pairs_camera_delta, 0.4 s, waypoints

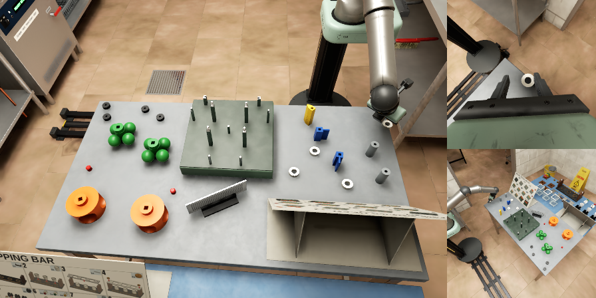R 582 -119 1087, 50 14 86, 64 61 -47, 52. Base. Camera 912, -7 -57 -82

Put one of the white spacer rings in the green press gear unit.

position x=+14 y=+27 z=+19 rotation rx=-0.5 ry=+0.2 rz=-0.1
